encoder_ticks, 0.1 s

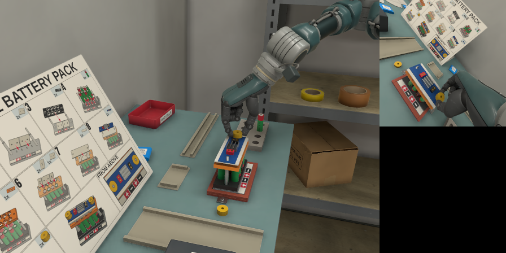R joints 123 65 -123 132 70 -54 52, 454 -148 104, 0 -1 -100, 92 38 -1, 7, tips 15 31 124, 16 62 126, 7 44 71, -10 40 62, -21 39 56. Torso joints 626. Base. Camera 289 666 517, 30 -85 -44, -94 -33 0
3452,2788,654,3553,2845,1430,2635,7,15,31,124,16,62,126,7,44,71,-10,40,62,-21,39,56,626,0,0,2048

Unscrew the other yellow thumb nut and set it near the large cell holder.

3438,2819,660,3487,3056,1522,2228,0,16,43,120,18,49,122,7,44,68,-10,41,59,-20,40,54,626,0,0,2048
